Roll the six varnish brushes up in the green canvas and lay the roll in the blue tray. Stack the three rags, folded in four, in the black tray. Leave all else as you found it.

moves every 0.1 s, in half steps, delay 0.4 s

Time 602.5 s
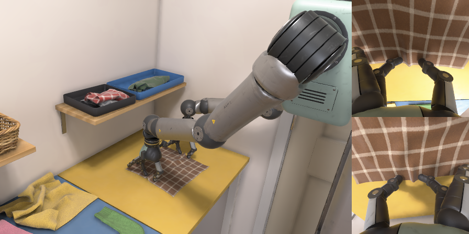C524 R527683556500600500424500565030t500475645i523600632m500523646r477599632e603601519 L490683508500600499577499436030t500525645i523401633m500477646r477397629e535592437

Rt500505500m500495500 Lt500495500m500504500
Rt500505500m500495500 Lt500495500m500504500
Rt500505500m500495500 Lt500495500m500504500
Rt500505500m500496500 Lt500495500m500504500
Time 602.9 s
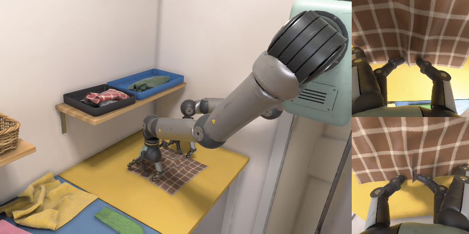C524 R527683556500600500424500565022t500480645i523600632m500520647r477599632e603601519 L490683508501600499577499436022t500521645i523401633m500481646r477397629e535591437

Rt500505500m500496500 Lt500495500m500504500
Rt500506500m500496500 Lt500495500m500504500
Rt500506500m500495500 Lt500495500m500504500
Rt500506499m500496500 Lt500495500m500504500
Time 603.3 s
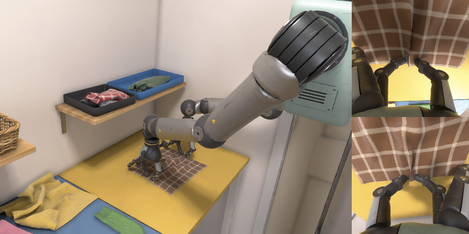C524 R527683556501600500424501565012t500485645i523600632m500515646r477599632e603601519 L490683508501600499577499436013t500516645i523401633m500485646r477397629e535591437

Rt500506500m500495500 Lt500495500m500505500
Rt500505500m500495500 Lt500501500m500505500
Rt500503500m500499500 Lt500501500m500506500
Rt500509496i500501499m500487495r500502498 Lm500507499
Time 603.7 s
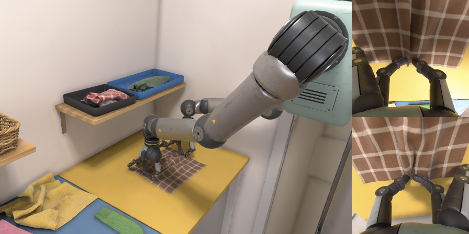C524 R527683556501600500424501565004t500490645i523600632m500511646r477599632e603601519 L491682508501600499577499436006t500512645i523401633m500488647r477397629e535591437

Rt500517491i500499501m500476487r500499501 Lt500495498m500507497
Rt500522487i500495504m500467480r500496503 Lt500486494i500499499m500518490r500504504
Ri500494505m500468481r500494505 Lt500479490i500502502m500528483r500506505
Ri500493505r500493505 Lt500478489i500505504m500531481r500506505
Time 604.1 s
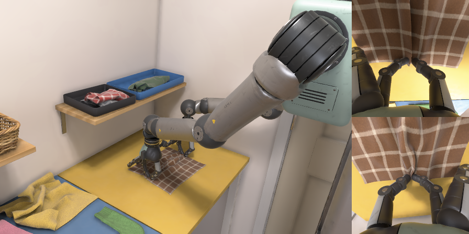C524 R527683556501600500424501565000t500493646i523599632m500510647r477599632e603601519 L490682509500600500577500436004t500513645i523401633m500491648r477397629e535591437

Ri500494504r500493505 Li500506504r500506505
Ri500495503 Li500506504r500506505
Ri500494504r500495503 Li500506504r500506505
Ri500494504 Li500507504r500506504
Ri500494503r500496502 Li500507504r500504503
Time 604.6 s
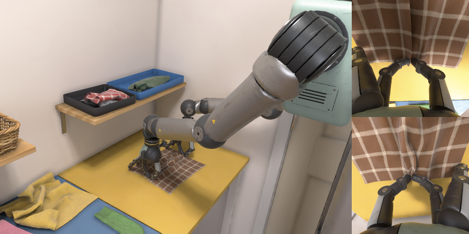C524 R527683556501600499424501565000t500493645i523593637m500510646r477593637e603601519 L490682508500600500577500436001t500510645i523405636m500492647r477403634e535591437

Ri500497501r500496502 Lr500503502
Ri500499501r500496502 Li500506503r500503502
Ri500497502r500496502 Lr500501501
Ri500497502r500496502 Li500505502r500501501
